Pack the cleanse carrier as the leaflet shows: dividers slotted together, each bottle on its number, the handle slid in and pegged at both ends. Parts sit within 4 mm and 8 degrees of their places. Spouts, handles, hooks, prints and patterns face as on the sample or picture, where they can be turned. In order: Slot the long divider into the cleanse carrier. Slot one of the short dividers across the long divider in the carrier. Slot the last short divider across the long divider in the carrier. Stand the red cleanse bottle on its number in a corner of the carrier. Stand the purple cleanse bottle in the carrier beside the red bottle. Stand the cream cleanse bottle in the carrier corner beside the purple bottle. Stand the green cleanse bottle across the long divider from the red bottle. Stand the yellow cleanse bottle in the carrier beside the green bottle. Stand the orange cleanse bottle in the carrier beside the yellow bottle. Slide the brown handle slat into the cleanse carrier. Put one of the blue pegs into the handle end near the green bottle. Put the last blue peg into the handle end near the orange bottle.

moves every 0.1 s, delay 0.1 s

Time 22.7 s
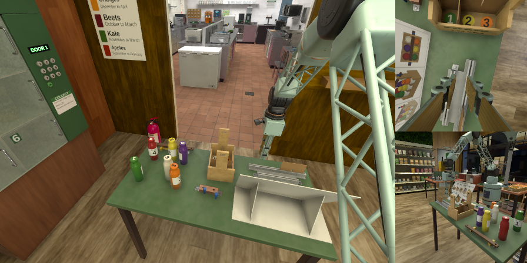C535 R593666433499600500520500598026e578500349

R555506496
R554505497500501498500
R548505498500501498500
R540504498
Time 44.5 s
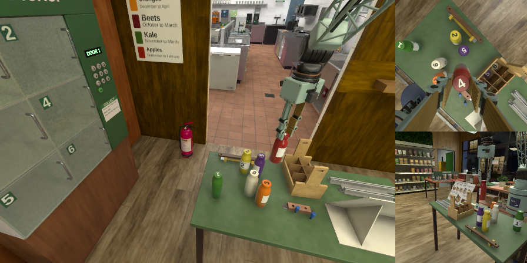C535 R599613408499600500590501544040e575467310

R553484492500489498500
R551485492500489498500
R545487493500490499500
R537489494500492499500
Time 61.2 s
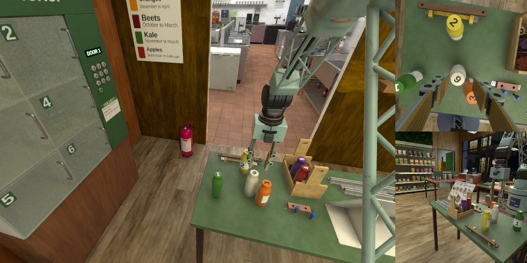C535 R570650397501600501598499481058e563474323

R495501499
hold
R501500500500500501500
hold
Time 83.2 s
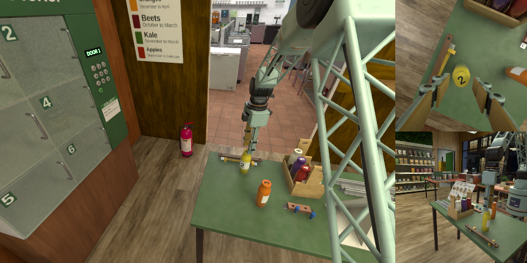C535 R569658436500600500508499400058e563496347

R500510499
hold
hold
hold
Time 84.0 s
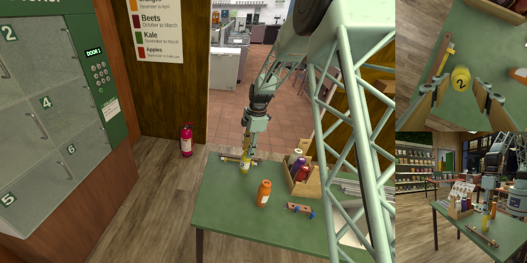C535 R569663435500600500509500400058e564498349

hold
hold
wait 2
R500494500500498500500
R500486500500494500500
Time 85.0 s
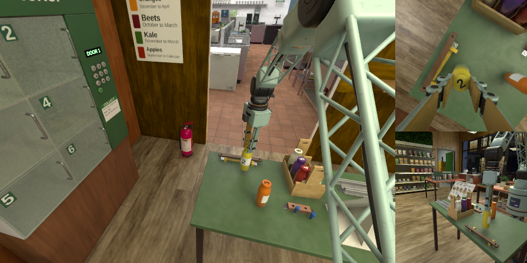C535 R569653435500600500524500403040e563494345

R500456500500481500500
R500458500500481500500
R502459501500481500500
R504462500500481500500
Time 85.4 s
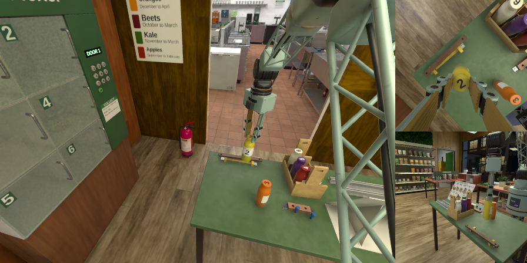C535 R569635435500600500551500414040e563486337

R508466499500481500500
R511470497500481500500
R515475496500481500500
R519479496500481500500
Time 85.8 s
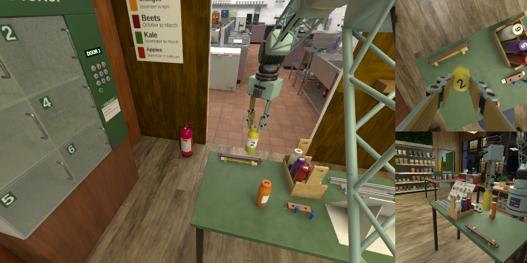C535 R573620435500600500574500432040e564480331

R524484495500482500500
R529488494500482500500
R533492492500481500500
R536496491500481499500
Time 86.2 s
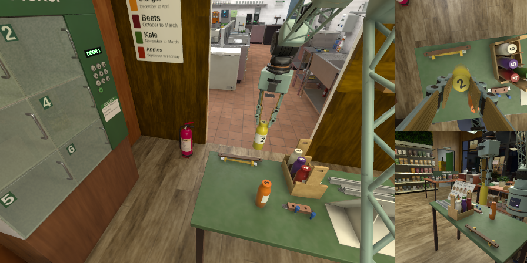C535 R583613432499600500590501456040e569478327

R538500490500481499500
R540502490500481499500
R542502490500481499500
R541502491500481499500
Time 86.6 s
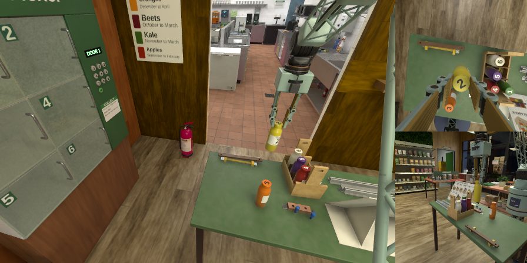C535 R597612429499600500598501480040e577477324

R541502491500481499500
R541502490500481499500
R541502490500481499500
R540501490500481499500
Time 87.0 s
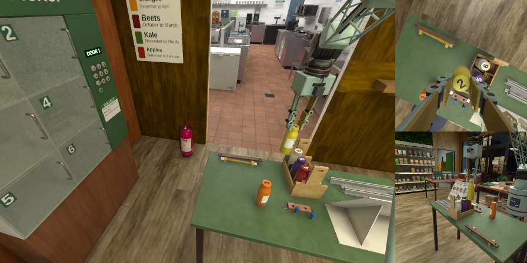C535 R617614424499600500599501513040e585478323

R541502491500481498500
R541502490500481498500
R540502490500481499500
R539502490500482499500
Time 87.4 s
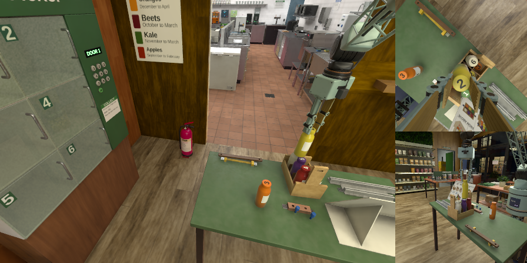C535 R635615420499600500591501541040e594480322

R535502492500484499500
R528501493500487499500
R520500495500491499500
R512500497500494499500
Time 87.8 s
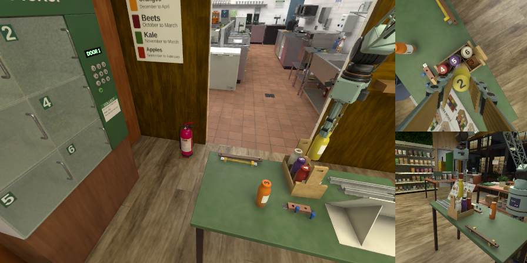C535 R650616417499600500578501562040e602482321

R505499499
hold
hold
hold
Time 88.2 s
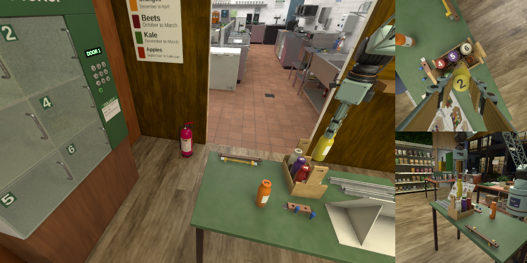C535 R653617416500600500575500566040e604482321

R500507500
R501516500
R501531500
R501541500500499500500
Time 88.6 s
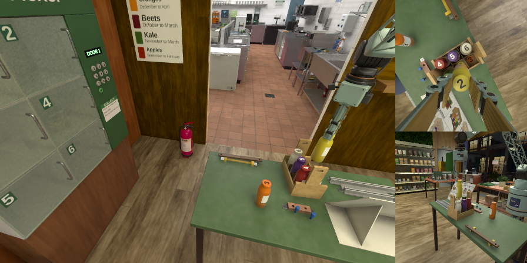C535 R653620416500600500575500566040e604483322

R501547500
R500547500
R499547500
R499545499
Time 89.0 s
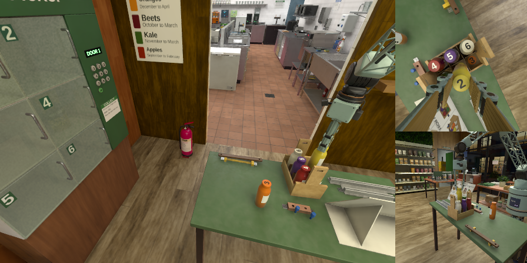C535 R654640416500600500574500567040e608490329

R500538499
R500530500
R500520500
R500512500
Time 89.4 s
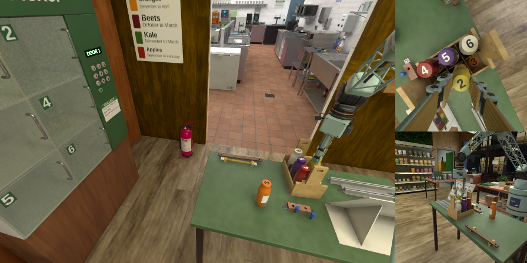C535 R653657416500600500574500567040e611498335

R499506499
R499503500500500500510
R500501500500500500508
hold
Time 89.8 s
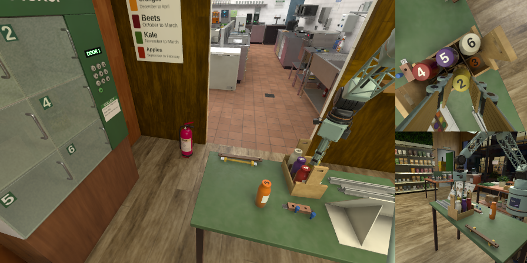C535 R653661416500600500574500567042e612500337

hold
hold
hold
R500493500
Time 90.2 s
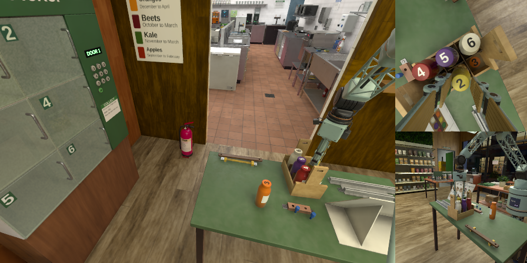C535 R653661416500600500574500567048e612500337

R500484500
R500471500
R498462499
R490462495500501500500
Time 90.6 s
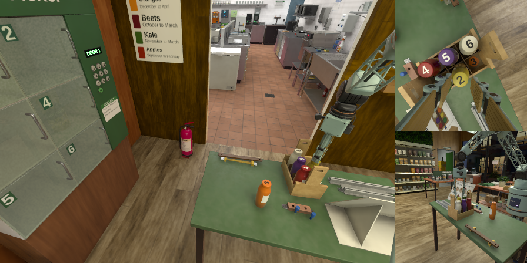C535 R653652416500600500574500567048e611496334

R480469490499501500510
R467483485499501500500
R457494481
R452501479499501501500
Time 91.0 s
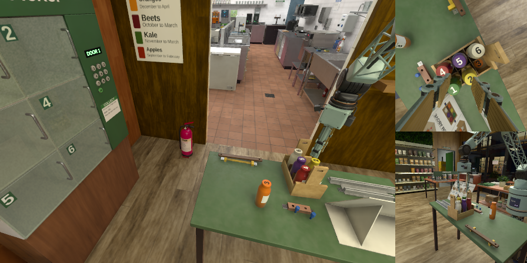C535 R643641411501600501575499566058e603486327

R453505478499502501500
R453508478
R452507478
R453507479499501501500
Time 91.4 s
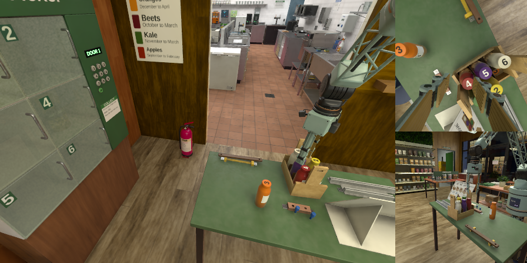C535 R625643403501600501576498564058e592479322

R453507478
R453507478499501502500
R453507479
R454507479499501502500
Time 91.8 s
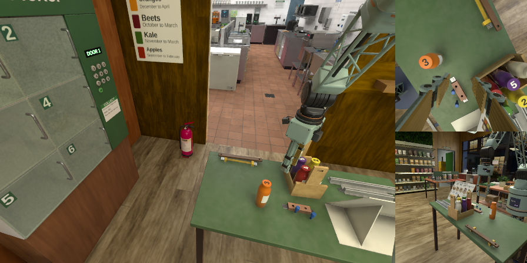C535 R604646393502600501577498563058e581473318

R455507479
R461506482
R469505486499501502500
R479503491
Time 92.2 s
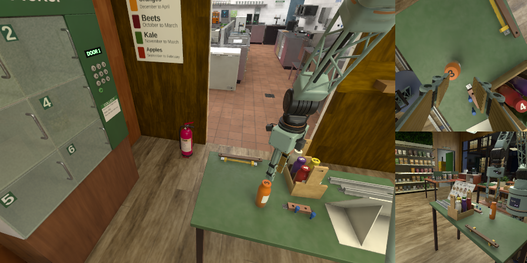C535 R586649385501600501578498563058e571470315

R488502494
R495502498
hold
R500500500499500501500
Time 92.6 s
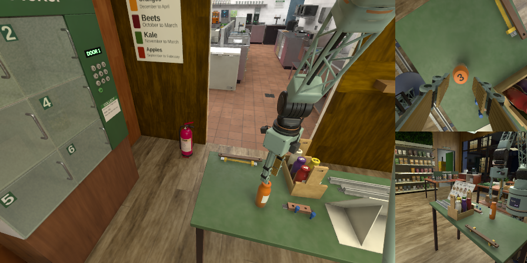C535 R579650381500600501579499562058e568469314

hold
hold
R500507501
R500515501
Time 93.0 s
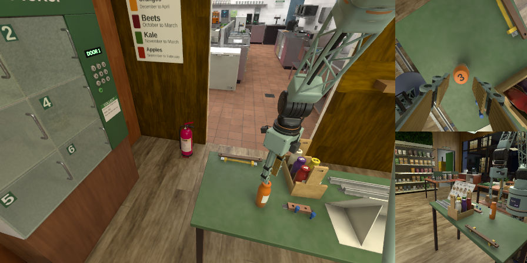C535 R579650381500600500579500562058e569469315

R500524501
R500526499
R500522500
R500514499
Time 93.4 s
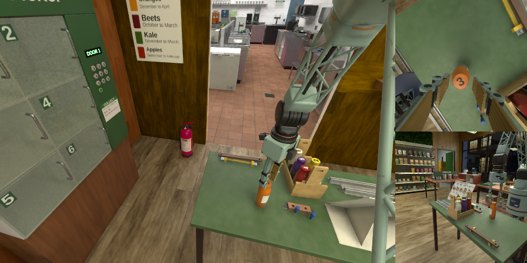C535 R579660382500600499579501562058e570474321

R500506500
hold
hold
R499500500500500500471
hold
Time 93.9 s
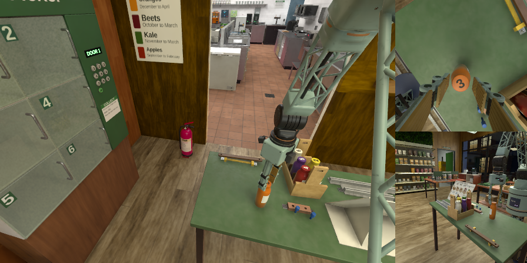C535 R579663382500600500579500562058e570476324

R500501500
hold
hold
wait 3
R500493500
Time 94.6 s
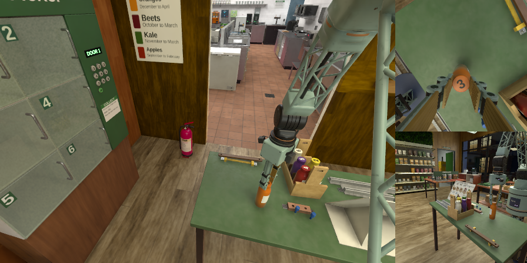C535 R579663382500600500579500562040e570476324

R501483500
R502467501
R505455504501499500500
R511448507
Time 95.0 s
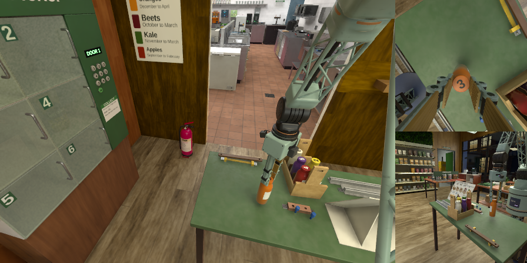C535 R580653382500600500578500562040e569472319

R517450511500499500500
R525456517
R532461522
R538469525501499499500
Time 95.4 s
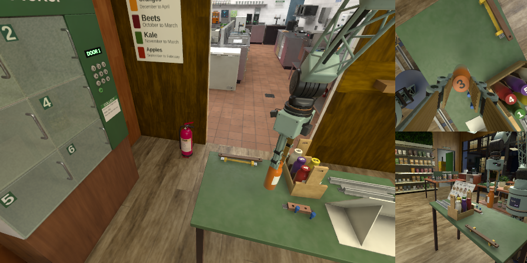C535 R588633388499600499578501563040e571465307

R541475527
R543480528
R544482529
R543483529501499498500
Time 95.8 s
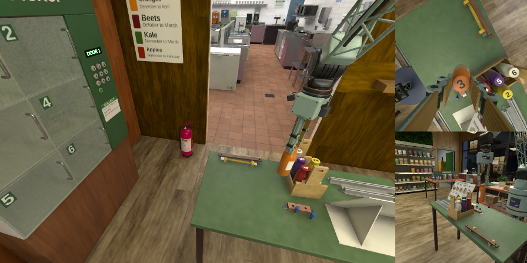C535 R606622399498600499577502564040e578467309

R543483529
R544483529
R544483529
R544483529
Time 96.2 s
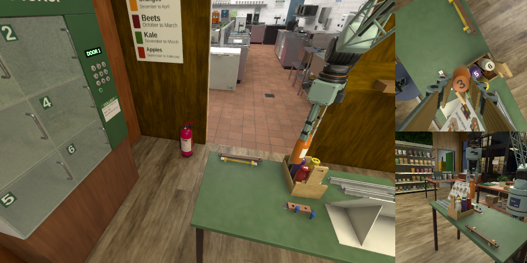C535 R625615412499600498576502565040e587473316

R543483529502499499500
R543483528
R542484528
R537486524
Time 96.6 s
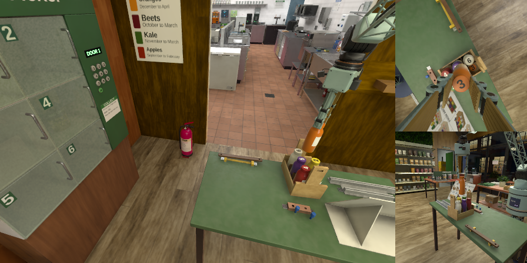C535 R643607424498600498576503565040e597482323

R530489520502499498500
R520492514
R512495508
R505497503
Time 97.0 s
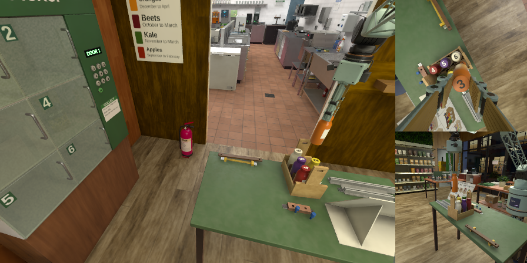C535 R655603432499600499575501566040e605489329

hold
R499499500
hold
R499500500
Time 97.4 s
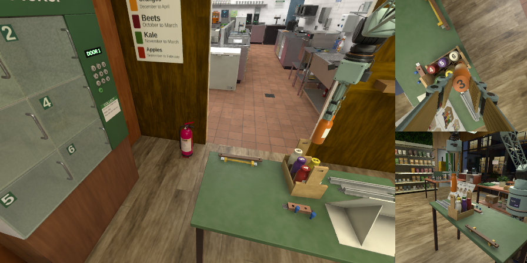C535 R656603432500600500575500566040e605489329

R500505500
R500513500
R500526500
R499536500
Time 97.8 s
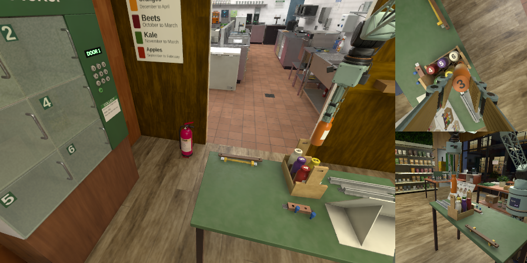C535 R656606432500600500575500566040e605490330

R499542500
R499542499
R500543500
R500543500
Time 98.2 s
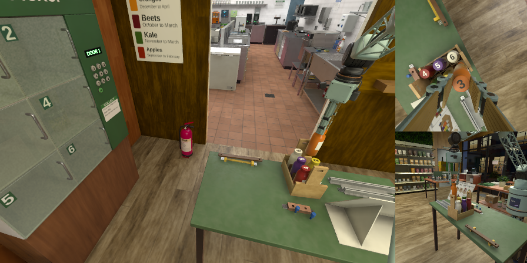C535 R655626432500600500575500566040e607495334

R500543499
R500543499
R500541500
R500538500
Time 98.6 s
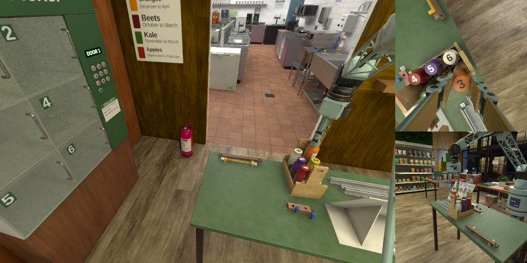C535 R656645432500600500575500566040e610501339

R500532500
R499525499
R499516499
R500510500
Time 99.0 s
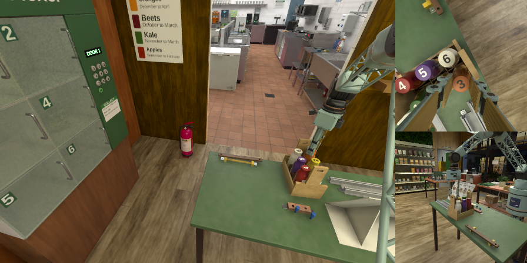C535 R655659432500600500575500566040e612508344

R500505500
R500503500500500500510
R500501500500500500508
hold
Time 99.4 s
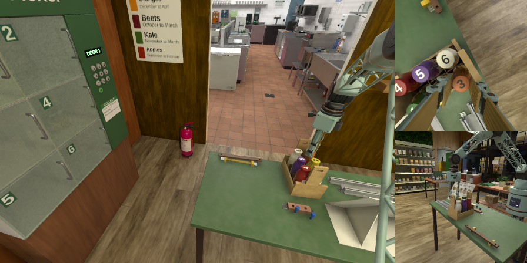C535 R655661432500600500575500566041e613509345

hold
hold
hold
hold
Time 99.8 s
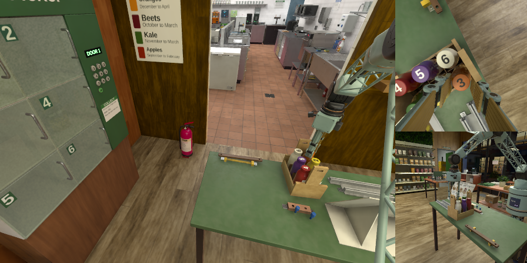C535 R655661432500600500575500566048e613509345

hold
hold
R500499500
R500493500
R500485500
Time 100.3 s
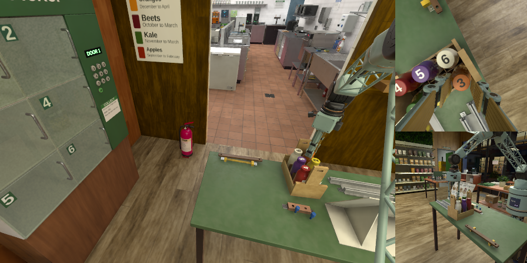C535 R655661432500600500575500566048e613509345

R500471500
R500459500
R500450500499498500500
R498450501499496500500
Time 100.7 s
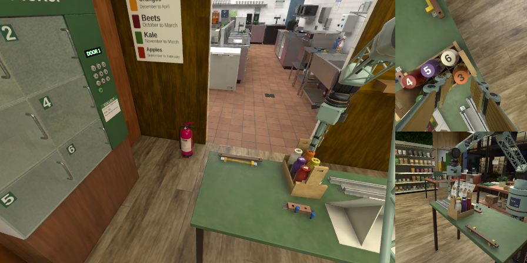C535 R656647432500600501575499566048e611504341

R491458504499493500500
R483467506499491500494
R471486511499489500500
R462503515499489501500
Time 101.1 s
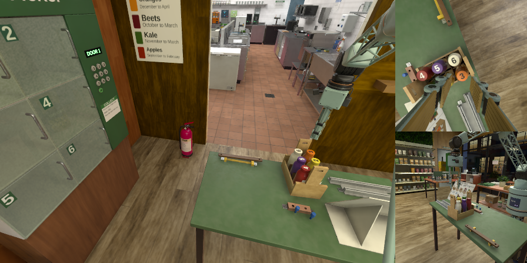C535 R650630434501600500567499574043e606496337

R456516518500490501500
R456522518500491500500
R457524516500491500500
R457525517500491501500
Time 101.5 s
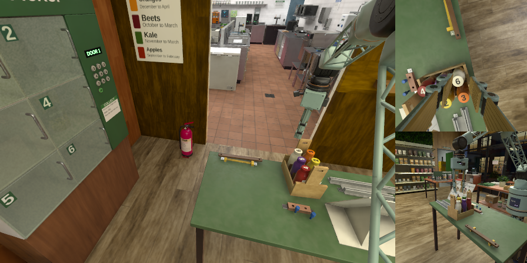C535 R632636442501600500555500583042e597498342

R457524517500491501500
R457524517501491501500
R459528516501491501500
R462532514501491501500
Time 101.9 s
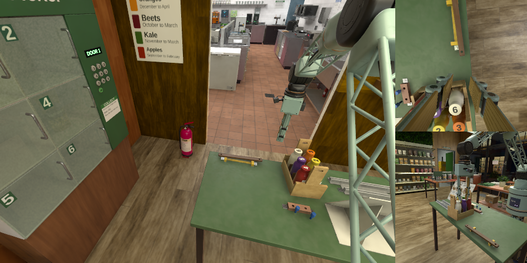C535 R613647449500600499543501590042e588503350

R469538512501491501500
R477544509501491501500
R487548506501490501500
R494549502501491501500
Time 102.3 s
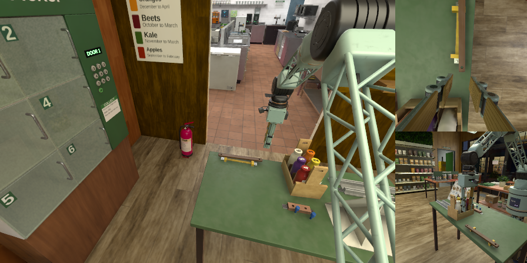C535 R601665453500600499530501595042e582512358

R499543500501493501500
R500535500502494500500
R500523500502496500500
R500513499501498500500
